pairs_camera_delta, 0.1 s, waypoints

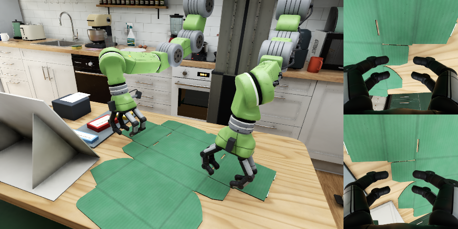R -149 69 757, 17 94 30, 79 5 -61, 46, tips 18 -31 131, 18 31 131, -18 31 131, -18 -31 130. L 139 170 572, -18 91 37, 80 36 -49, 46, tips 18 31 131, 18 -31 130, -18 -31 130, -18 31 131. Base. Camera 1309, 3 -90 -44

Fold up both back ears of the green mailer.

R: position x=+1 y=+35 z=+14 rotation rx=+0.1 ry=-0.7 rz=+0.2 grip=+1 thumb thumb_x=+0 thumb_y=+0 thumb_z=+0 index index_x=+0 index_y=+0 index_z=+0 middle middle_x=+0 middle_y=+0 middle_z=+0 ring ring_x=+0 ring_y=+0 ring_z=+1 | L: position x=-1 y=+34 z=+16 rotation rx=+0.0 ry=+0.0 rz=-0.1 grip=+1 thumb thumb_x=+0 thumb_y=+0 thumb_z=+1 index index_x=+0 index_y=+0 index_z=+0 middle middle_x=+0 middle_y=+0 middle_z=+0 ring ring_x=+0 ring_y=-1 ring_z=+0 | base forward=+0 left=+0 turn_left=+0.0
